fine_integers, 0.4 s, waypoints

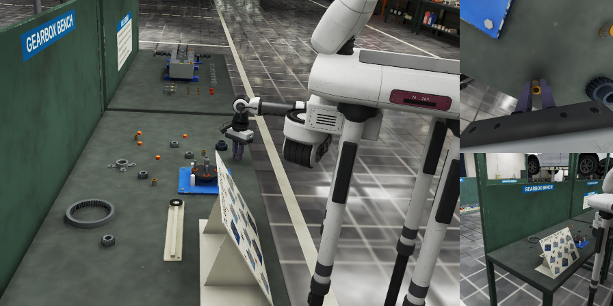R 525 -348 23, 0 0 -100, 90 -43 0, 17. Base. Camera 149 1295 786, 22 -89 -41, -96 -27 7
52507,-34809,2322,-26562,-16769,26,1655,0,0,0

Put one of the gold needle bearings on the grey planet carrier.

53805,-31695,10526,-26560,-16769,21,1121,-19,11,0
